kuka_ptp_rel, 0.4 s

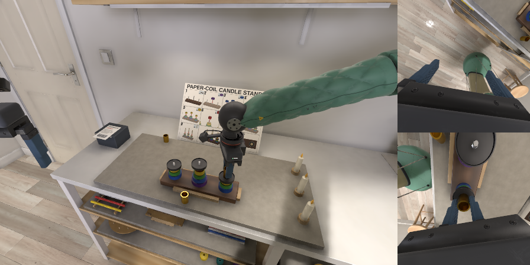R joints 116 40 -122 126 -82 67 167, 602 -117 127, 0 0 -100, 100 4 0, 26. L joints 124 81 -98 140 -67 102 -119, 447 364 326, 0 0 -100, 0 -100 0, 110. Torso joints 606. Camera 149 -1 585, 83 -3 -55, -4 -100 0

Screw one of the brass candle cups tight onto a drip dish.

R: PTP_REL {A1 -0.11, A2 0.00, A3 0.02, A4 -0.03, A5 -0.08, A6 0.02, A7 -5.97}
R: GRIP(39.3)
L: PTP_REL {A1 -0.06, A2 0.01, A3 -0.05, A4 0.03, A5 -0.09, A6 -0.06, A7 0.00}
